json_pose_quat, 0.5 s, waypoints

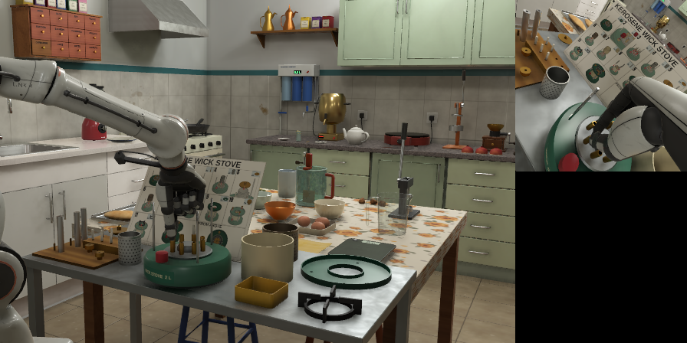R 466 -250 123, 3 0 -100, 100 1 3, 0, tips 23 56 177, 24 78 178, 9 64 89, -15 61 79, -31 60 72. Base. Camera -844 -562 483, 99 8 -15, 8 -100 1
{"arm": {"position": [0.466, -0.250, 0.123], "rotation": [0.012, 0.702, 0.712, 0.012], "gripper": 0.000, "thumb": [0.023, 0.056, 0.177], "index": [0.024, 0.078, 0.178], "middle": [0.009, 0.064, 0.089], "ring": [-0.015, 0.061, 0.079], "little": [-0.031, 0.060, 0.072]}, "base": [0.000, 0.000, 0.000]}

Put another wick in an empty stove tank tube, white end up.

{"arm": {"position": [0.467, -0.250, 0.137], "rotation": [0.011, 0.702, 0.712, 0.011], "thumb": [0.023, 0.052, 0.177], "index": [0.024, 0.081, 0.178], "ring": [-0.014, 0.061, 0.080]}}
